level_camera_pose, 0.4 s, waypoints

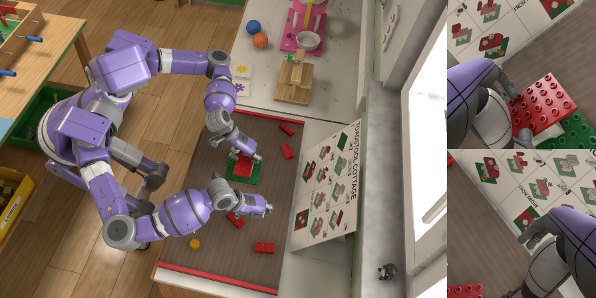R 95 1167 575, 0 100 1, 98 0 19, 76, tips 15 1 124, 24 93 125, 7 92 125, -10 40 66. L 85 1234 824, 1 100 1, -97 1 25, 30, tips 16 -17 107, 16 -78 108, 6 -45 62, -10 -43 56. Base. Camera 1290, 0 81 58, 100 0 0
R524792394500600501598500519076t500500500i500500500m500500500r500500500 L521808456501600501403501525030t500500500i500500500m500500500r500500500 B500500500

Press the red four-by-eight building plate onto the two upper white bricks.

R533802380501600500600499497076t500500501 L521807456501600501403501524037t499505503i499495507
